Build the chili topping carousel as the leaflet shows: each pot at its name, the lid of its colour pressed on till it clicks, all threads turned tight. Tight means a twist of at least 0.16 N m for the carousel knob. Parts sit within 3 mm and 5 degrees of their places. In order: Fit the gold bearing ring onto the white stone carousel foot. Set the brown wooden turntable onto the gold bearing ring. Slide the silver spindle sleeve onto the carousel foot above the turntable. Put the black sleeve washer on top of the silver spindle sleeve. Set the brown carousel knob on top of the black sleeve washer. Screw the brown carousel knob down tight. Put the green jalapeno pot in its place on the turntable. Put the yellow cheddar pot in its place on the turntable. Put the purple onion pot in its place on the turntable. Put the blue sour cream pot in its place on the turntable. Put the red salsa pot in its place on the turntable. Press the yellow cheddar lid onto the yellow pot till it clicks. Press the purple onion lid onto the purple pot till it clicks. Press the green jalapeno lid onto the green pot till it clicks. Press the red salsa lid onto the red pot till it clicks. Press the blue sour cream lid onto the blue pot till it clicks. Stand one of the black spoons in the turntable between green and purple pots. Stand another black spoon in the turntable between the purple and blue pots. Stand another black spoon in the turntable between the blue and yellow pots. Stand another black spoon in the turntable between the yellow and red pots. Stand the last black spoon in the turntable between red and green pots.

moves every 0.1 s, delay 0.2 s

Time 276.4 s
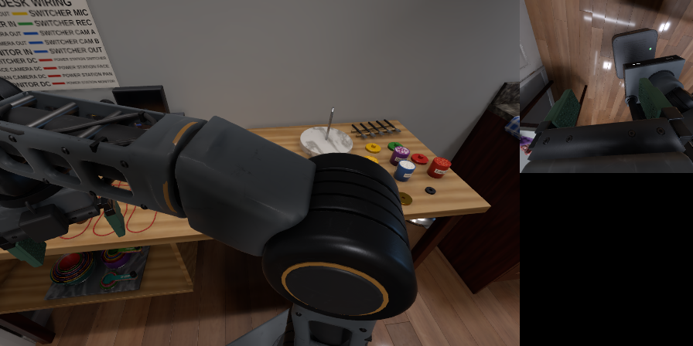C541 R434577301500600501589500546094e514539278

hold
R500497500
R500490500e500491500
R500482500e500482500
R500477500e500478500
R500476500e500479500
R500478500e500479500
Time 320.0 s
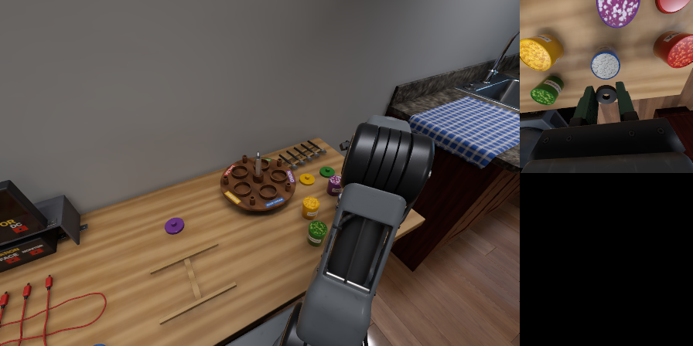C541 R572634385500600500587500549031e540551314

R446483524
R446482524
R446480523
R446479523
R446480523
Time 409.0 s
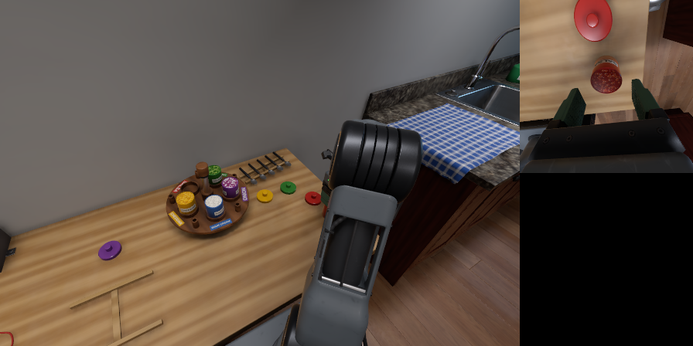C541 R560641382500600500588500548074e536549313

R500519501
R500519500
R500518500
R500516500
R500509500
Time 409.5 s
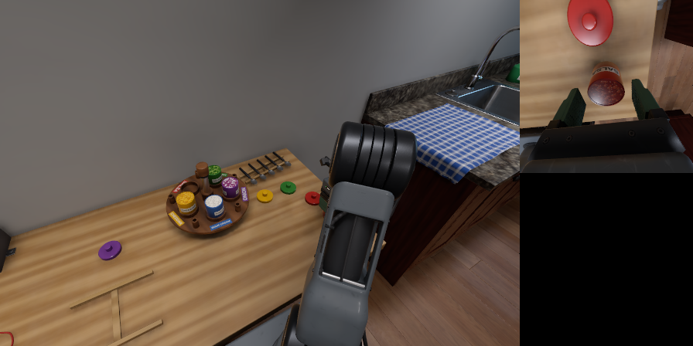C541 R560650382500600500588500548074e537551317

hold
hold
R500500500500500500471
hold
hold
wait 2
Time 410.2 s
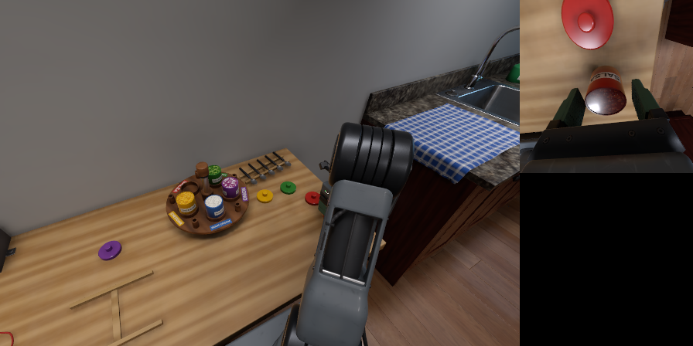C541 R560653382500600500588500548074e538553318

hold
hold
hold
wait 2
R500490500
R497479501
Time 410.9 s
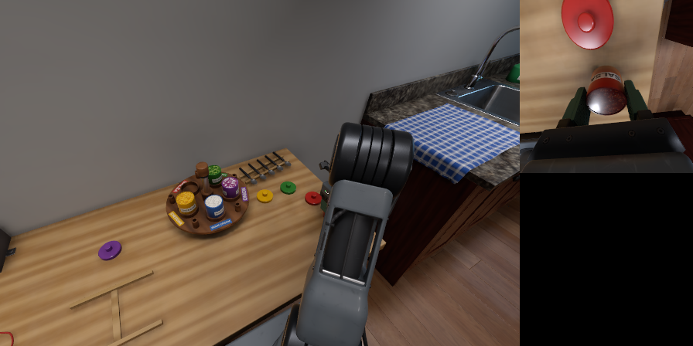C541 R560653382500600500588500548054e538553318

R486474505
R473474511
R460476516500501501500
R451477519501501501500
R447477520
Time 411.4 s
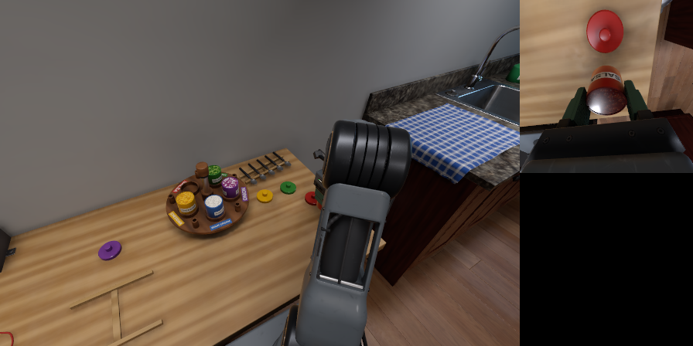C541 R552642385500600500588500548054e534550315

R446477520
R446477520501501501500
R447477520
R447477520
R447478520500501501500
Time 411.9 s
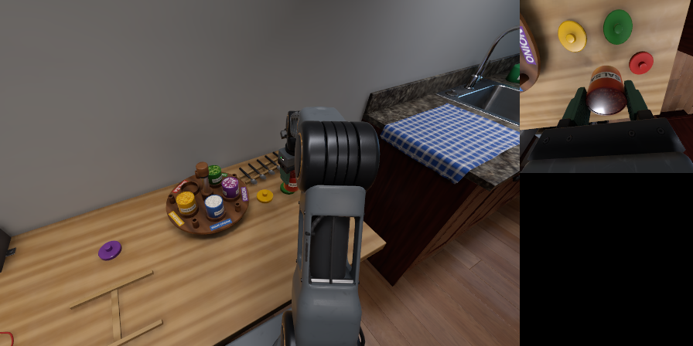C541 R523630396500600502589500546054e524550316

R446479520
R446480520501501501500
R445483519
R443485517501501500500
R442489514501501500500
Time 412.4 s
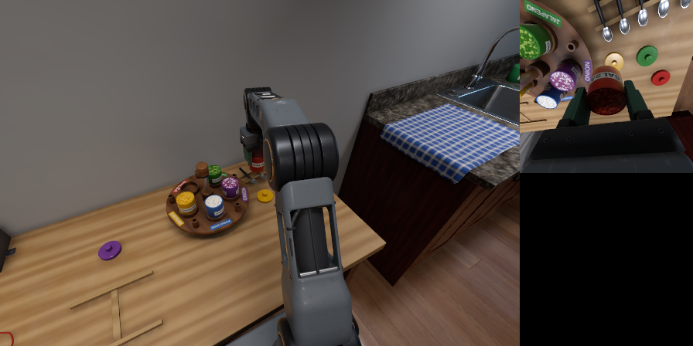C541 R494618406499600502590500545054e514555323

R441492510
R440497503
R440503495
R443510487499499500500
R448518481498498500500
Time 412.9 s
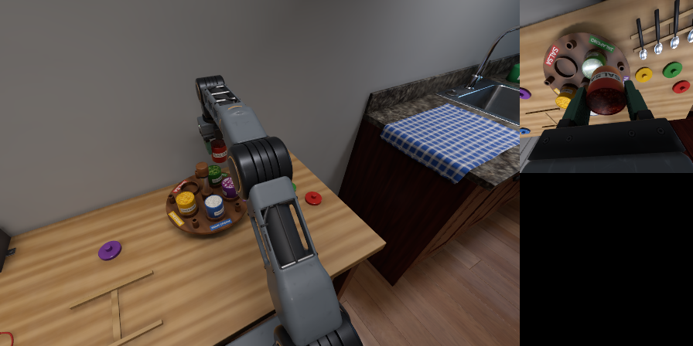C541 R462614411499600503590500544054e499568332

R457527478498497500500
R468532478499497500500
R482529484499498500500
R491521490
R498510495500499500500
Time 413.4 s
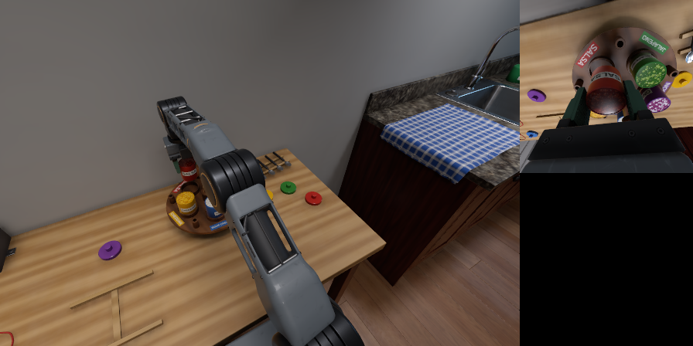C541 R439627401500600500588500547054e487575331

R500503498
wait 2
R500499500
R500500500
R501505500
R501511500
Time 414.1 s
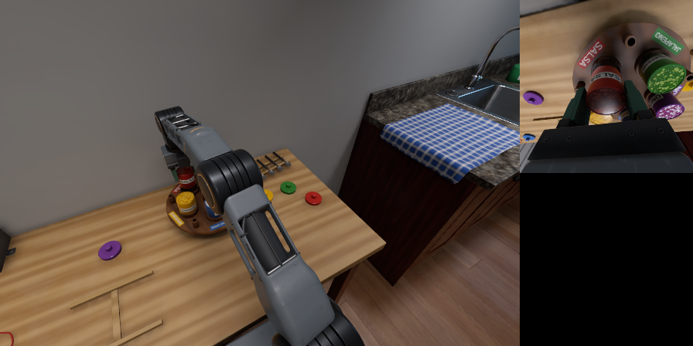C541 R438631399500600500588500548054e486574330

R501514500
R501514500
R501513500
R500511500
R500507500
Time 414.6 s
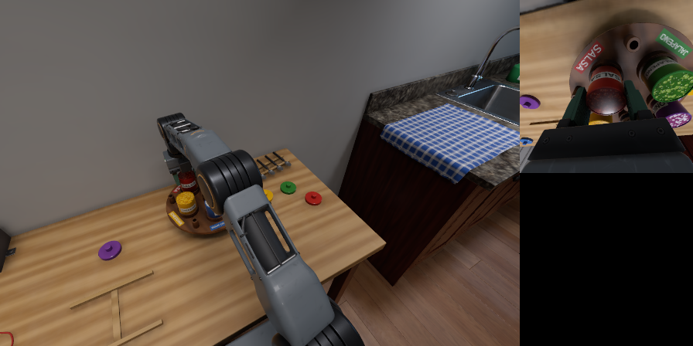C541 R438637399500600500588500548054e486575330

hold
hold
R500501500500500500515
hold
hold
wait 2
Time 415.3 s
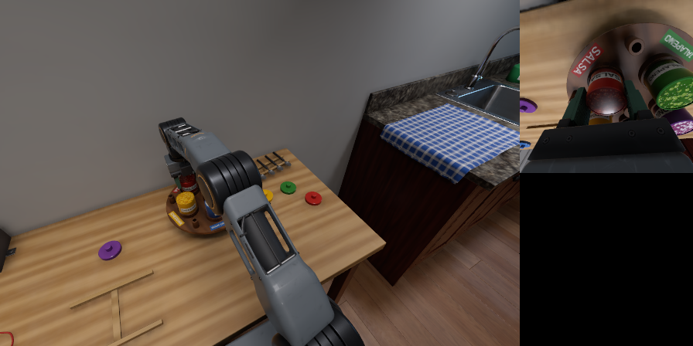C541 R438640399500600501588500548054e485575331

hold
hold
hold
R500490500
R501480501
R506473505499501500500
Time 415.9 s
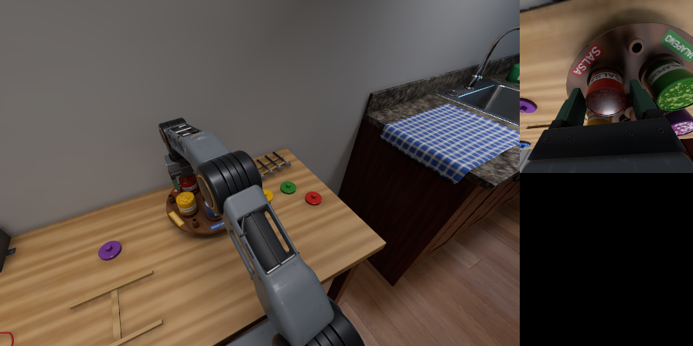C541 R438640399500600500588500548069e485575331

R514472511497502499469
R528475519496503498500
R541481525496504498500
R550486525497504498500
R555492522499505499500
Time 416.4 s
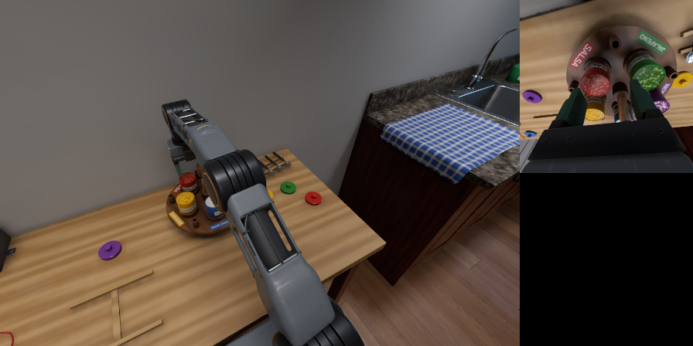C541 R445627404501600497589500546069e488576333

R557497516501505500500
R558502512502504501500
R557508507502503501500
R556515503502503500500
R551524495502503500500
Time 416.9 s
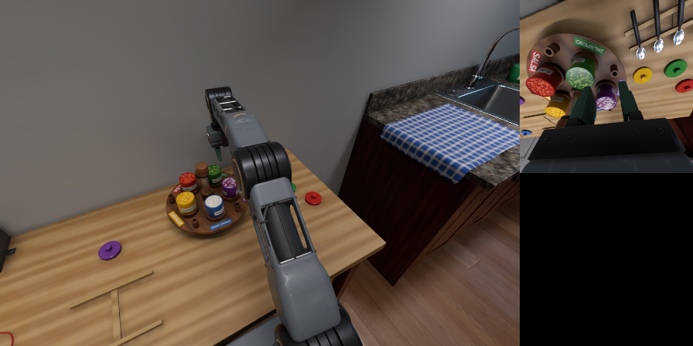C541 R474624414501600496592500538038e501573337

R544532487502503500500
R534536480502503500500
R525535477
R516528480501501500500
R510519486
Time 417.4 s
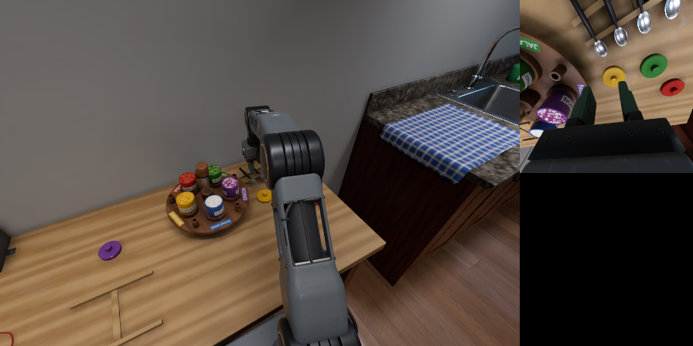C541 R499638410500600499594500533038e513563332

R505510493500501500500
hold
hold
hold
R500508500
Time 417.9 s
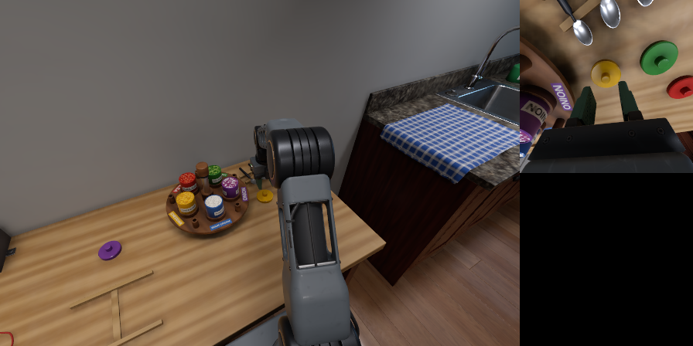C541 R504647404500600500595500532038e515560329

R499517500
R499522499
R500522499
R501520499
R500516500
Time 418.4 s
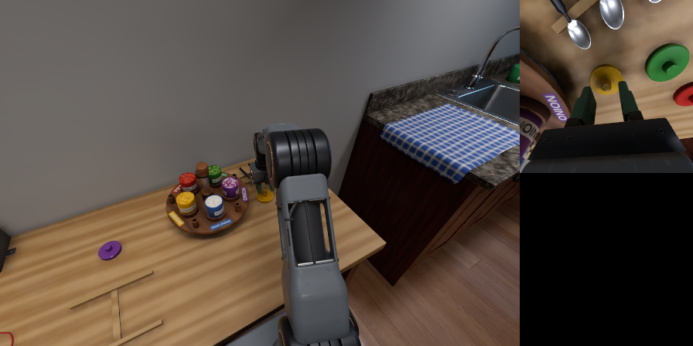C541 R504654404500600500595500532038e515562331

R500509500
R500503500
hold
R500500500500500500470
hold
hold
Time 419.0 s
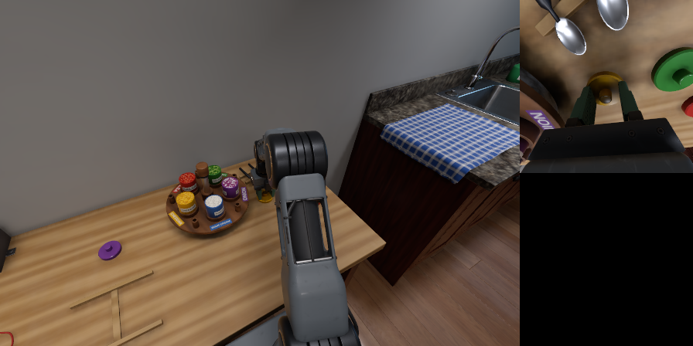C541 R504660404500600500595500532038e515565334

hold
hold
hold
hold
hold
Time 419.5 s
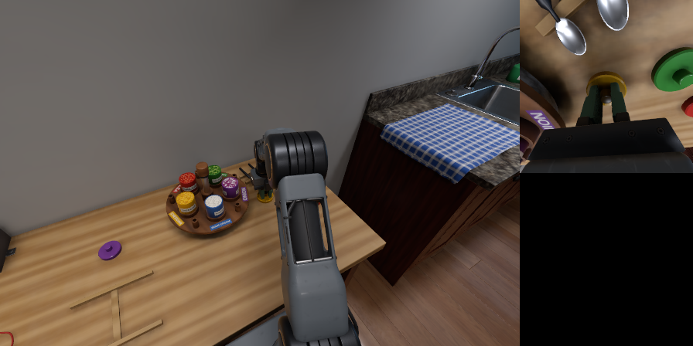C541 R504660404500600500595500532017e515565334

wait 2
R500489500
R500477499
R498463490500502500500
R494455479500504500500
R489451471500505500500
R484452467500506500500
